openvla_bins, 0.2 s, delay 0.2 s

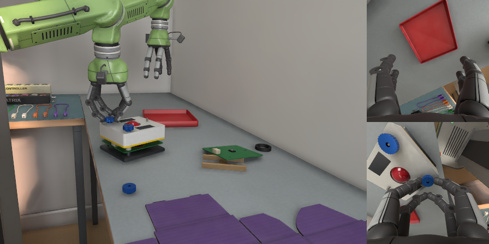R -187 -21 736, -7 89 45, -100 -3 -9, 19, tips 18 -17 146, 18 18 146, -18 4 146, -18 -7 146. L -90 -176 1030, -5 96 26, -24 24 -94, 126, tips 18 74 147, 18 -74 147, -18 -74 147, -18 74 147. Base. Camera 270, 4 -96 -26

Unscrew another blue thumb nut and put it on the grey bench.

124 129 124 132 40 105 8 128 128 128 128 128 128 128 128 128 128 128 128 128 128 128 128 128 128 255 128 128 128 128 128 128 128 128 128 128 128 128 128 128 128
